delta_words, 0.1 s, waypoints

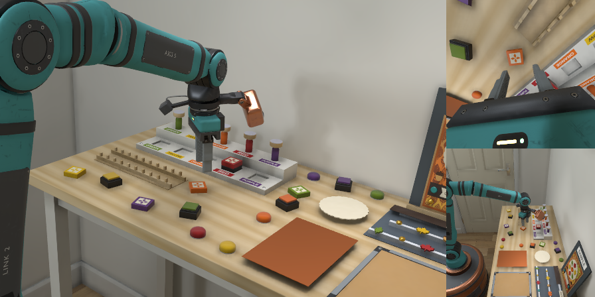R -18 513 1199, 4 100 1, -29 0 96, 50. Base. Camera 1380, 2 37 93, 100 -5 0

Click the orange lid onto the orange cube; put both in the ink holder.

R left 11 down 20 near 14 cw 6 B500500500
